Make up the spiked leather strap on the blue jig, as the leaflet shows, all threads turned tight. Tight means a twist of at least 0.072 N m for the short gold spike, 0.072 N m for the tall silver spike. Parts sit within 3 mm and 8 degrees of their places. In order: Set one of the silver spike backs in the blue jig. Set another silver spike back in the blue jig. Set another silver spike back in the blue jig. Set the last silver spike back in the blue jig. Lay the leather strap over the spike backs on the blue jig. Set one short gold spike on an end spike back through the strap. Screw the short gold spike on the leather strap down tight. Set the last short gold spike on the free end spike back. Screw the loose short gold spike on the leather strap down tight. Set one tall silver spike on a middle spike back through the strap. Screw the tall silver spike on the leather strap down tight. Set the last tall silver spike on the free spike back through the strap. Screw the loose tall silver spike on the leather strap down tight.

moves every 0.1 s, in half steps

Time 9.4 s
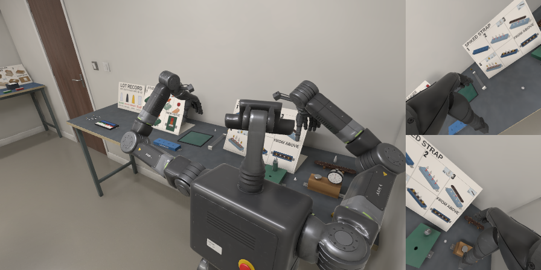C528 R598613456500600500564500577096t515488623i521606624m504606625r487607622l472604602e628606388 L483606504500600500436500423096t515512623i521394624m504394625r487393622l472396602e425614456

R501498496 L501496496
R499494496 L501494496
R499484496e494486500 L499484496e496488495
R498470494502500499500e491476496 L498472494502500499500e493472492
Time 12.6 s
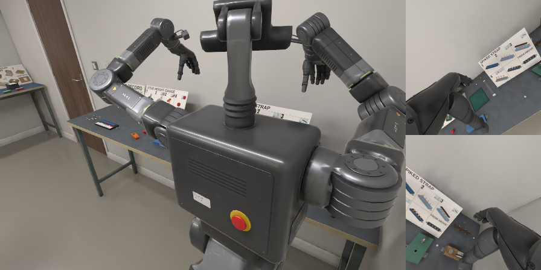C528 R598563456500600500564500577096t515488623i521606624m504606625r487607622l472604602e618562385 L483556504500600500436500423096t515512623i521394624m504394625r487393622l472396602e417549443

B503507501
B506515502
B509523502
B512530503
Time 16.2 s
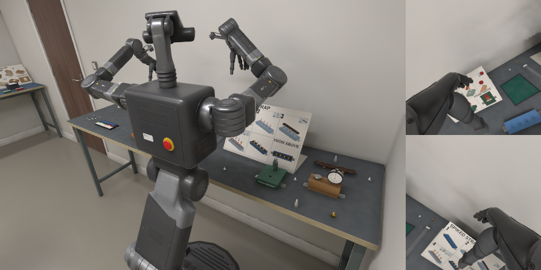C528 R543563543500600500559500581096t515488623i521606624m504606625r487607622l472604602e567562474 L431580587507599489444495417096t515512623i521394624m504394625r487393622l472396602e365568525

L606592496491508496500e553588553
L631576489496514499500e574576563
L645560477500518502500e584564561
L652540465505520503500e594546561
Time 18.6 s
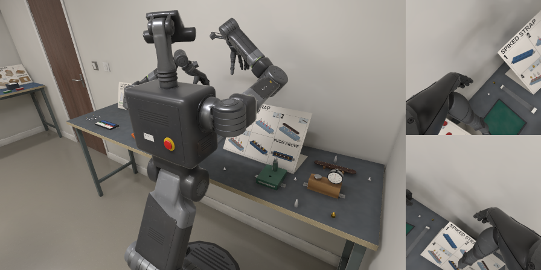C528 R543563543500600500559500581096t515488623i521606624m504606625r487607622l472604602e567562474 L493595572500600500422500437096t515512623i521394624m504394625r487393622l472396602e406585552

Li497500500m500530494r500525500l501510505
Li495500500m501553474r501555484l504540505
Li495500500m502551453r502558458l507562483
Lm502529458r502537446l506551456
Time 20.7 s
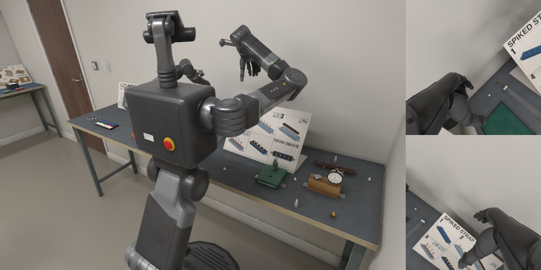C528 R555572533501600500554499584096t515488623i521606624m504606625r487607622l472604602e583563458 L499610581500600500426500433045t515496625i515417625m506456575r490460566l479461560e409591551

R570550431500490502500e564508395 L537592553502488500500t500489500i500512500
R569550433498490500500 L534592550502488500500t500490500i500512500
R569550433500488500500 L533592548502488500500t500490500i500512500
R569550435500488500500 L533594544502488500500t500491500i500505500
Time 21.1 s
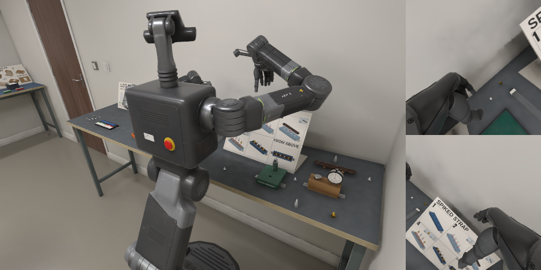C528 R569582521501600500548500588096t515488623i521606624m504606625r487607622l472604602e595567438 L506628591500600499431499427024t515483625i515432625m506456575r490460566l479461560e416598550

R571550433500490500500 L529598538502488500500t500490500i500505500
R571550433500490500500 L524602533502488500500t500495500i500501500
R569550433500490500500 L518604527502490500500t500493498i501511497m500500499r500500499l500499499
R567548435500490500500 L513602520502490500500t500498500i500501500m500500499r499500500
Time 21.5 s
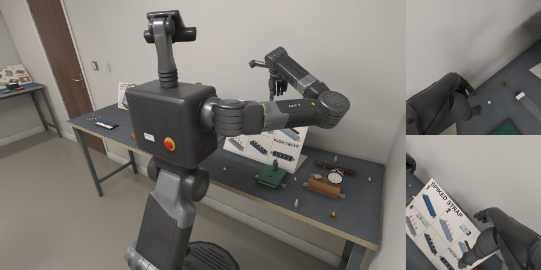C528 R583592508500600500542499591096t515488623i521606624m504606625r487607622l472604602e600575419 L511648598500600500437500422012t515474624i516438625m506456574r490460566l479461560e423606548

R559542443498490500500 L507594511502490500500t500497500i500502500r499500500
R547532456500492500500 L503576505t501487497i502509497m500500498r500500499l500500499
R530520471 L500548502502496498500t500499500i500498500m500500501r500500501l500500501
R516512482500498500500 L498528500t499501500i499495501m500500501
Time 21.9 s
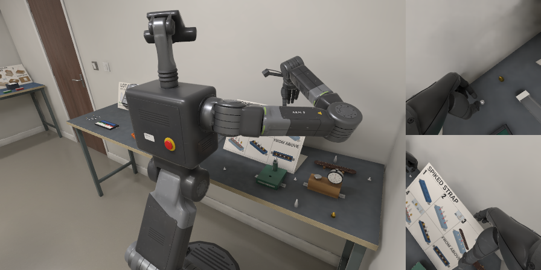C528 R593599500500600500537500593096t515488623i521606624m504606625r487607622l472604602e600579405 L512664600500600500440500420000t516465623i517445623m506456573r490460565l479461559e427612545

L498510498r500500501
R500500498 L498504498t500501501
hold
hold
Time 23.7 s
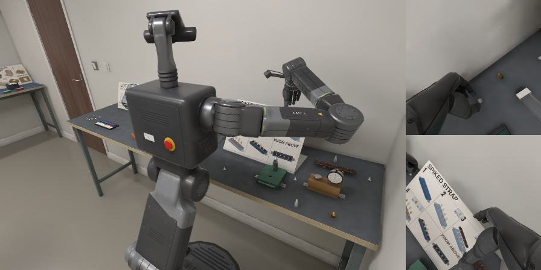C528 R594600498500600500536500593096t515488623i521606624m504606625r487607622l472604602e600579403 L512668600500600500441500419008t515469625i515437625m506456574r490460566l478461560e427613544

L500520500500498500500
L500514498
L498508500
hold
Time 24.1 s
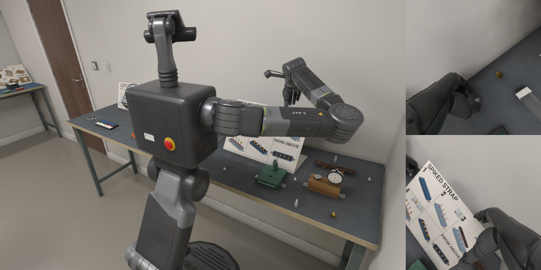C528 R594600498500600500536500593096t515488623i521606624m504606625r487607622l472604602e600579403 L512671601500600500442500419008t515469625i515437625m506456574r490460566l478461560e428614544

hold
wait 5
Lt500494500i500504500
L499498496
Lt500494500i501504500
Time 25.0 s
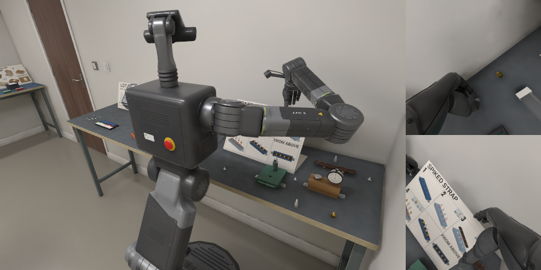C528 R594600498500600500536500593096t515488623i521606624m504606625r487607622l472604602e600579403 L512671600500600500442500419001t515464625i516441625m506456574r490460566l478461560e428614544

Lt500495500i501504500
Lt500495500i501504500
Lt500495500i500504500
Lt500496500i500504500
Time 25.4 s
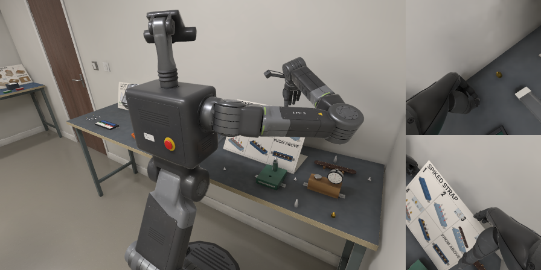C528 R594600498500600500536500593096t515488623i521606624m504606625r487607622l472604602e600579403 L512671600500600500442500419000t515460625i516444626m506456574r490460566l478461560e428614544

Lt500496499i500503499r500500499l500500499
Lt500496498m500500498r500500498l500500498
Lm500500497r500500497l500500497
Lm500500497r500500497
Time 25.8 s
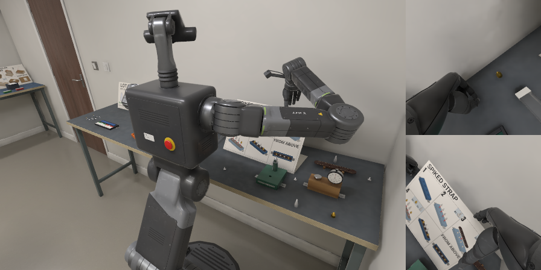C528 R594600498500600500536500593096t515488623i521606624m504606625r487607622l472604602e600579403 L512671600500600500442500419000t515459624i516444625m506456572r490460564l478460558e428614544

Lm500500497r500499498l501500498
hold
hold
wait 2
Rm500499500
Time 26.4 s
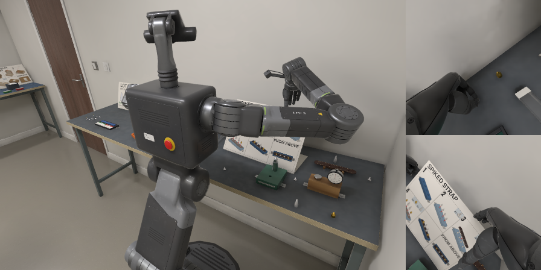C528 R594600499500600500536500593096t515488623i521606624m504606625r487607622l472604602e600579403 L512671600500600500442500419000t515459624i516444625m506456570r490459562l479460556e428614544

Ri498500500m500485500r500492501l500499501
Ri496500500m500453485r500462496l502480507
Ri495500500m501445465r502437471l505448498
Rm502459453r502447450l507438471
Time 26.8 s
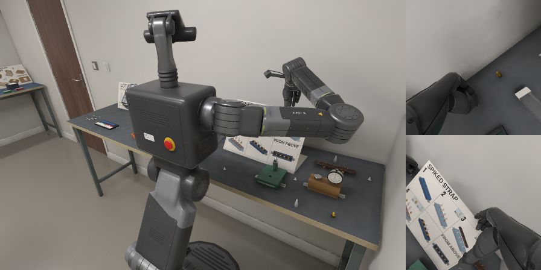C528 R594600498500600500536500593080t515488623i517606624m504560610r487565615l474579609e600579403 L512671600500600500442500419000t515459624i516444625m506456570r490459562l479460556e428614544

Ri498500500m502483465r502475452l505460452
Rl502487464
Rr501500492l500500483
Rm500500498r501500498
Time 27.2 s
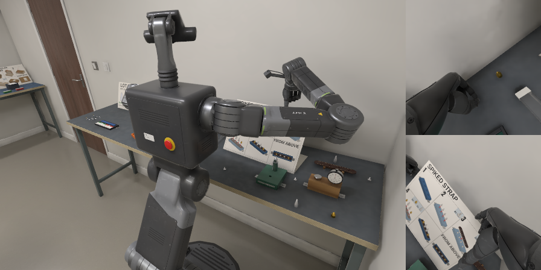C528 R594600498500600500536500593072t515488623i515605624m506544575r490540568l478538563e600579403 L512671600500600500442500419000t515459624i516444625m506456570r490459562l479460556e428614544

R505504495500500498500t500505501i500495501m500500499r500500498l501501497 L498486498
R521514485499502496500t500511501i500489501 L498466498500502500500
R545530471496504493500t500512501i500488501 L495436497500504500500
R568542456495506489500t500513500i500487500 L494408491500508500500
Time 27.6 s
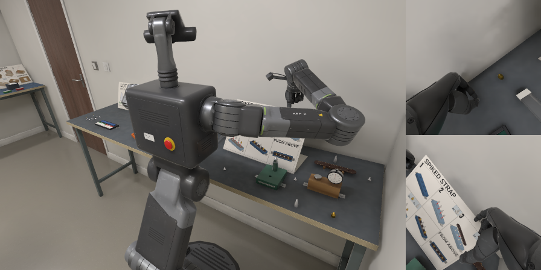C528 R598603496502600499537500593056t515498624i516595625m506544574r490540566l479539560e600579400 L512665600500600500441500419000t515459624i516444625m506456570r490459562l479460556e427612545

R583548448495508487500t500512500i500487500 L490392484500510500500
R590548445494508485500t500513500i500487500 L484386477500512500500
R592548444493508485500t500513500i500487500 L476390468498512500500e463458519
R590546447493508485500t500511500i500488500 L473396463498512500500e460458515
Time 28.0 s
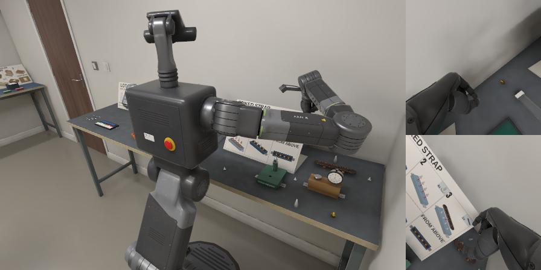C528 R616612486511599494542500591033t515513624i515578625m506544574r490540566l479539560e598580390 L510645596500600501435501424000t515459624i516444625m506456570r490459562l479460556e420605548

R590546447493508485500t500510500i500488500 L467398456498510500500e460462511
R592546446494508485500t500509500i500489500 L464400451500512500500e461462509
R590548445493508485500t500509500i500496500 L461402447500512500500
R588548445493508485500t500508500i500496500 L461406445498512500500
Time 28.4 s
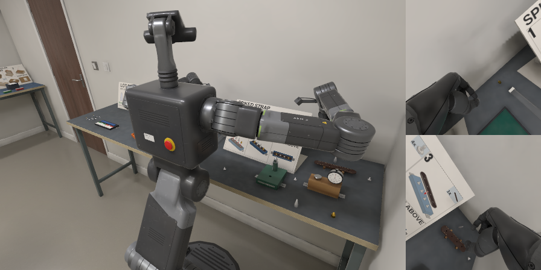C528 R635622476520597489547500588015t515525624i516566625m506544574r490540566l479539560e596581383 L503626587500600501429501429000t515459624i516444625m506456570r490459562l479460556e412598550

R588550447493508485500t501507498i501491498m500500499r500500499l500500499 L459406446498510500500
R588552447493508485500t500501500i500498500m500500501r501500500 L458408444498512500500
R585554450493506485500t500504499i500496499m499500500r501500500 L464416449498510500500t500497499i501504498r500500499
R583558450493506485500t501514496i502489496m500500498r500500498l500500498 L470426458498510500500
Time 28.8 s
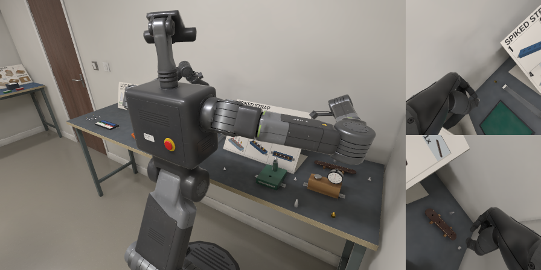C528 R652632466528594483551501586007t516530624i516561625m506544574r491540566l479539559e596582382 L496608577500600501424501434000t515459624i516444625m506456570r490459562l479460556e406591550

R583564452493508485500t499500500i499500500m500500499r499500500l500500501 L477444470
R578570454493508487500t500505499i500496499m500500499r499500499l500500499 L486462483498504500500i500501500
R571578459491508488500t499492503i498509503m500500502r500500502l500500501e504524526 L492480492
R561588463491508486500r500500501e503530530 Lt500498500i500501501m500500505r500500504l500501504
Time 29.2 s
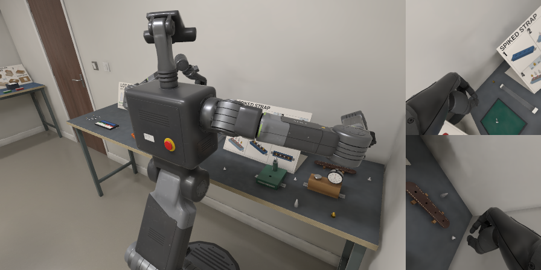C528 R669646457535591476556501583000t515536623i516557624m506544573r490540565l478539558e596586384 L494600572500600500422500437000t515458624i517446625m506456570r490459562l479460556e405588551

R546590475493506485500m500500501e501534533 Li500502501
R524582486493504489500t500498500 Li500503500l500500503
R509560496496504493500 Lt500497499r500500501
R500540498 Lt501495499i501504499m500500498r500500499l500499498
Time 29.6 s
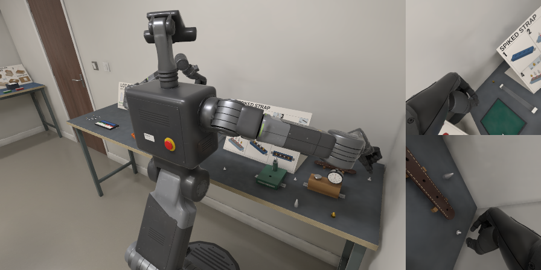C528 R676662453540587471558501581008t515531624i515563625m506544574r490540566l478539559e596593391 L494600572500600500422500437000t515459624i516446626m506456575r490459566l479461560e405588551

R498518498 Lm500500497r500500497
R496506501 Lm500500497l501500497
Lm500500497r500500498
Li500504498r500500498l500500498
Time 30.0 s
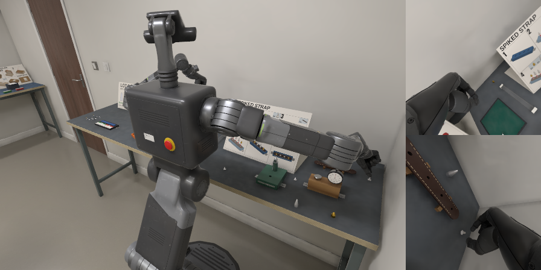C528 R676665453540587470559500581008t515531624i515563625m506544574r490540566l478539559e596594391 L493600572500600500422500437000t515458625i517446626m506456571r490459563l479461557e405588551

hold
hold
L498498498m500500499
hold
Li501504499
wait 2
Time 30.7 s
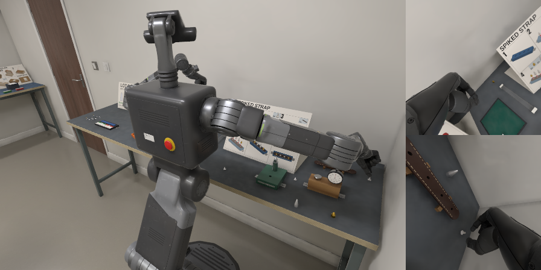C528 R676665453540587470559500581008t515531624i515563625m506544574r490540566l478539559e596594391 L494600572500600500422500437000t515458625i517446626m506456569r490460561l478460556e405588551

R502508502
R505518503 Li500504499
R505524503500498500500
R500520502
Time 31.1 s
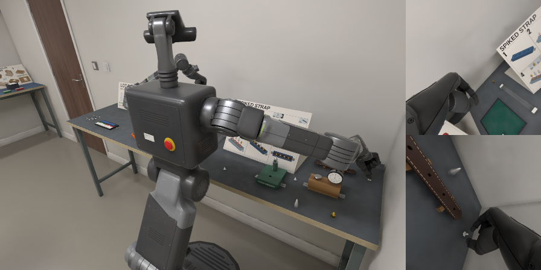C528 R677669454540587471558500581008t515531624i515563625m506544574r490540566l478539559e595596394 L494600572500600500422500437000t515458625i516446626m506456569r490460561l478460556e405588551

R498514500
R498508498 Lt500497498i501503499
hold
hold
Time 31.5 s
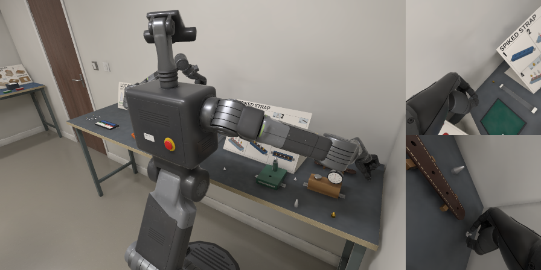C528 R677671453541587471558500581008t515531624i515563625m506544574r490540566l478539559e595597395 L494600572500600500422500437000t515458624i517447626m506456569r490460561l478460556e405588551

hold
hold
hold
hold
hold
R496496501
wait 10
R496496499t500505500i501495500
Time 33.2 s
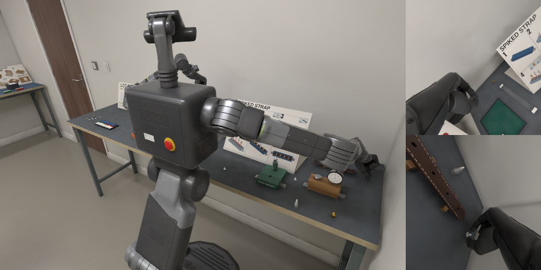C528 R677671454541587471558500581008t515531624i515563625m506544574r490540566l478539559e595597395 L494600572500600500422500437000t515458624i517447626m506456569r490460561l478460556e405588551

hold
R496498499t500505500i500494500
Rt500504500i500495500
Rt500504500i500495500
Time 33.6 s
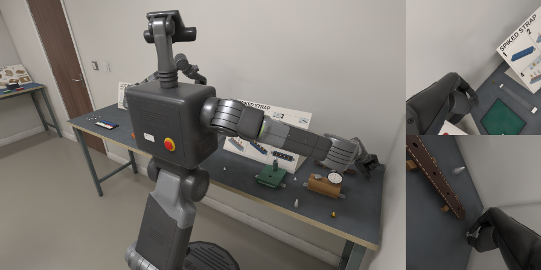C528 R677671454541587471558500581000t515536624i516557626m506544574r490540566l478539559e595597394 L494600572500600500422500437000t515458624i517447626m506456569r490460561l478460556e405588551

Rt500504500i501494499
Rt500504500
Rt500504500
Rt500502499
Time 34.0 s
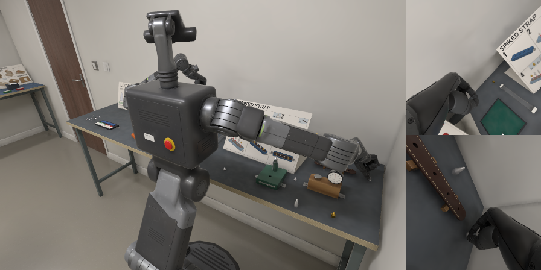C528 R677671454541587471558500581000t515540625i517552625m506544574r490540566l478539559e595597394 L494600572500600500422500437000t515458624i517447626m506456569r490460561l478460556e405588551

Rt500503499i500497499m500500498r500500498l501500499
R498496500i500496499m500500497r500500497l501500498
Rm500500497l500500497
Ri501496499m500500497r500501498
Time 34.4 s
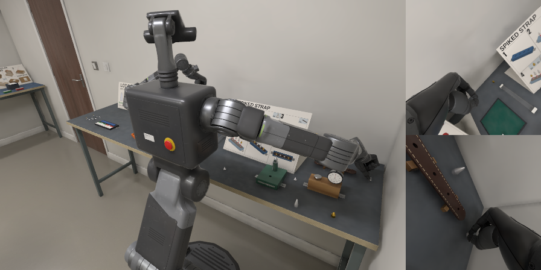C528 R677671454541587471558500581000t515540624i517552625m506544572r490540563l479539557e595597394 L494600572500600500422500437000t515458624i517447626m506456569r490460561l478460556e405588551

Rr500501498
hold
Rl501501499
hold
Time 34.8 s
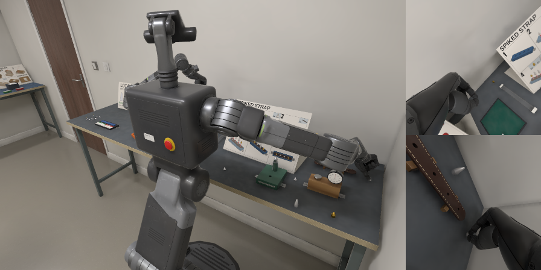C528 R677671454541587471558500581000t515540625i517551625m506544570r490541562l479540556e595597394 L494600572500600500422500437000t515458624i517447626m506456569r490460561l478460556e405588551

hold
Rt500501499i499500500m500500501r500500501l500500501
Rt500495500i499507500m500500503r500500502l500500502
Rt500491500i498513501m500500504r500499503
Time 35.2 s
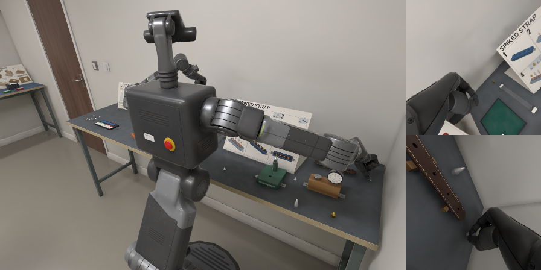C528 R677671454541587471558500581000t515537624i516554626m506543572r490541563l479540557e595597394 L494600572500600500422500437000t515458624i517447626m506456569r490460561l478460556e405588551

Ri498511500r500499503l500500502
Ri499506500m500500502r500500502
Rr500500502
Rr500500501l500499501
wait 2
Rl501500501
R500496498
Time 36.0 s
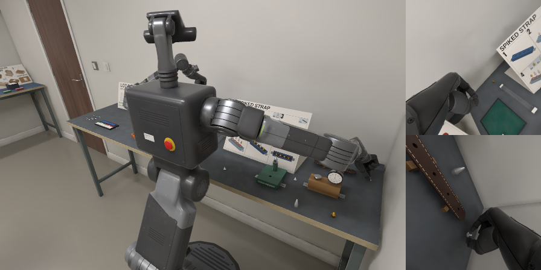C528 R677671454541587471558500581007t515531624i515562626m506544574r490540566l478539559e595597394 L494600572500600500422500437000t515458624i517447626m506456569r490460561l478460556e405588551

hold
R499496496
hold
R498498498
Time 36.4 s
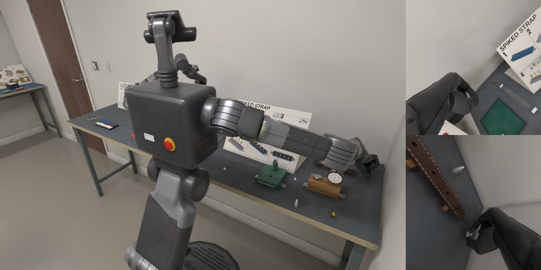C528 R677671453541587471558500581007t515531624i515563626m506544574r490540566l479539560e595597394 L494600572500600500422500437000t515458624i517447626m506456569r490460561l478460556e405588551

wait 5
Rt500505500i501494500
hold
Rt500505500i501494500
Rt500505500i501494500
